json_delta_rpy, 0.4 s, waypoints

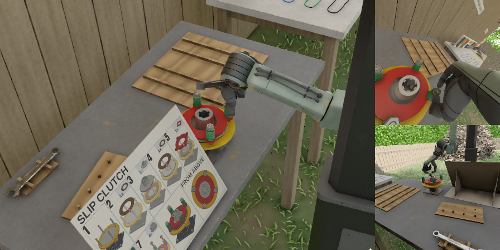R 205 440 140, 0 -1 -100, 94 35 0, 12, tips 22 34 129, 24 78 131, 8 52 81, -14 49 72. Base. Camera -866 82 1149, 66 31 -69, 37 -93 -6

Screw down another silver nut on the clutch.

{"arm": {"position": {"x": 1.1, "y": 2.5, "z": 0.3}, "rotation": {"roll": 0.5, "pitch": -0.2, "yaw": 29.6}, "thumb": {"thumb_x": 0.0, "thumb_y": -0.1, "thumb_z": 0.0}, "index": {"index_x": -0.1, "index_y": 0.5, "index_z": 0.0}, "middle": {"middle_x": -1.0, "middle_y": -0.1, "middle_z": 7.9}, "ring": {"ring_x": 0.0, "ring_y": -1.2, "ring_z": 7.6}}}
